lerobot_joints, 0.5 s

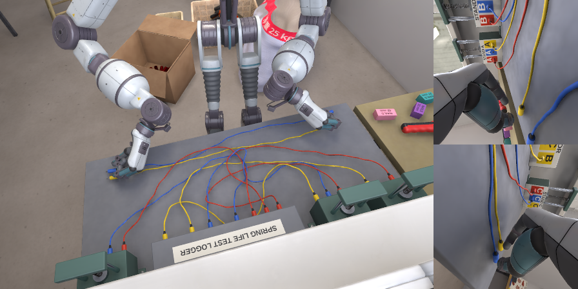R joints 13 53 -40 117 -28 -85 24, 480 -454 31, 6 -88 -48, 99 13 -11, 9, tips 21 36 153, 23 79 155, 9 54 93. L joints -5 21 -25 123 -60 -96 19, 358 346 48, -18 85 -49, -97 -25 -6, 10, tips 22 -37 153, 23 -79 155, 9 -54 92. Torso joints 529. Camera 966 -82 828, -57 -1 -82, 6 100 -6
{"right_j1.pos": 12.5, "right_j2.pos": 52.5, "right_j3.pos": -39.7, "right_j4.pos": 116.9, "right_j5.pos": -27.6, "right_j6.pos": -84.9, "right_j7.pos": 24.2, "right_grip.pos": 8, "right_thumb_x.pos": 21.5, "right_thumb_y.pos": 36.5, "right_thumb_z.pos": 153.3, "right_index_x.pos": 23.3, "right_index_y.pos": 78.7, "right_index_z.pos": 154.7, "right_middle_x.pos": 8.8, "right_middle_y.pos": 54.0, "right_middle_z.pos": 93.2, "left_j1.pos": -5.3, "left_j2.pos": 21.4, "left_j3.pos": -25.4, "left_j4.pos": 123.0, "left_j5.pos": -60.4, "left_j6.pos": -96.0, "left_j7.pos": 18.8, "left_grip.pos": 8, "left_thumb_x.pos": 21.6, "left_thumb_y.pos": -36.6, "left_thumb_z.pos": 153.2, "left_index_x.pos": 23.2, "left_index_y.pos": -79.3, "left_index_z.pos": 154.9, "left_middle_x.pos": 8.9, "left_middle_y.pos": -54.3, "left_middle_z.pos": 92.3, "t1.pos": 529.2}

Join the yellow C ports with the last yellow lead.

{"right_j1.pos": 14.3, "right_j2.pos": 50.1, "right_j3.pos": -39.7, "right_j4.pos": 113.3, "right_j5.pos": -29.7, "right_j6.pos": -82.4, "right_j7.pos": 25.5, "right_grip.pos": 8, "right_thumb_x.pos": 21.5, "right_thumb_y.pos": 36.0, "right_thumb_z.pos": 152.4, "right_index_x.pos": 23.4, "right_index_y.pos": 79.2, "right_index_z.pos": 154.9, "right_middle_x.pos": 8.8, "right_middle_y.pos": 53.9, "right_middle_z.pos": 93.2, "left_j1.pos": -6.4, "left_j2.pos": 21.9, "left_j3.pos": -24.5, "left_j4.pos": 119.9, "left_j5.pos": -59.8, "left_j6.pos": -93.5, "left_j7.pos": 22.4, "left_grip.pos": 9, "left_thumb_x.pos": 22.2, "left_thumb_y.pos": -36.5, "left_thumb_z.pos": 153.2, "left_index_x.pos": 23.2, "left_index_y.pos": -79.2, "left_index_z.pos": 154.9, "left_middle_x.pos": 8.9, "left_middle_y.pos": -54.5, "left_middle_z.pos": 92.2, "t1.pos": 529.0}
